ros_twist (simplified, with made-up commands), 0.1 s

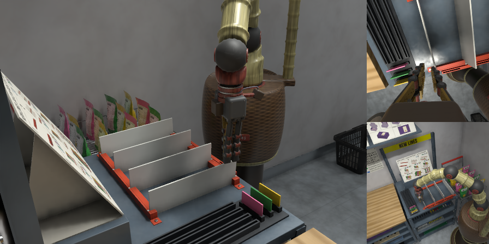R 640 -42 128, -1 0 -100, -89 -46 1, 17. Base. Camera 1493 -22 600, -90 -15 -40, -15 99 -3

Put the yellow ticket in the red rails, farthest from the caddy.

twist: {linear: {x: 0.024, y: 0.053, z: 0.003}, angular: {x: 0.00, y: 0.02, z: -0.76}}
gripper: {position: 0.017}
cmd_vel: {linear: {x: 0.000, y: 0.000}, angular: {z: 0.00}}
